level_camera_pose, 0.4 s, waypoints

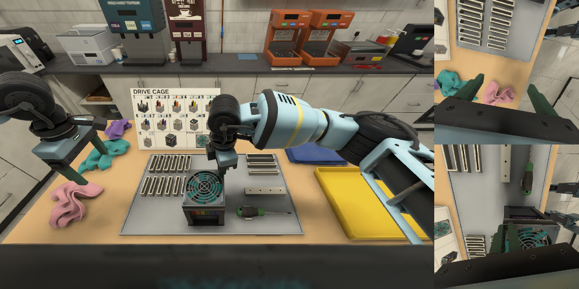R 15 402 277, -1 100 0, 25 0 -97, 8. L -347 343 252, -1 100 0, -1 0 -100, 93. Base. Head 0 46. Camera 588, 0 72 69, 100 0 0
R504600319499600500525500403008 L413586313499600500499500400093 B500500500 E500500

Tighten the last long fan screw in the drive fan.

R503601319499600500517500402018 E501500
